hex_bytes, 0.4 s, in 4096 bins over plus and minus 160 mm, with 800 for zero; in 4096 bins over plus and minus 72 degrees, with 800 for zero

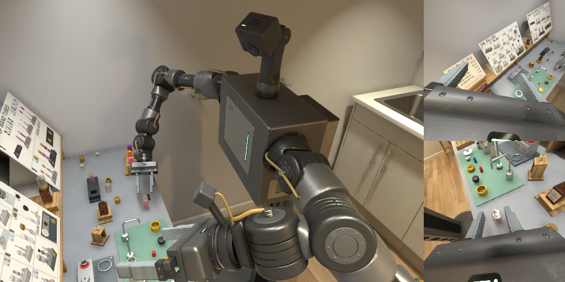R -255 887 959, 11 61 -79, -99 0 -13, 44. L -88 420 314, -88 42 23, 40 36 85, 110. Base. Camera 978, 2 55 84, 100 -3 0

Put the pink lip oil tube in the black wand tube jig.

7028119B98008008009A6800800800800800800000800800800
